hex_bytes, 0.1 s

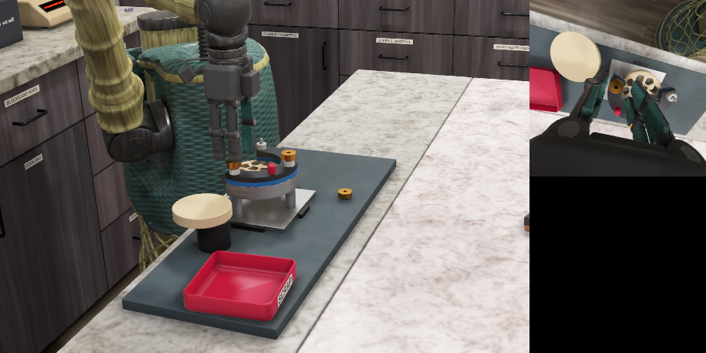R -78 520 1336, 0 100 1, 42 -1 91, 38. Camera 1700, -2 40 92, 100 5 0

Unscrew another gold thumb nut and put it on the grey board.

8077F884B7F87EE811A8E
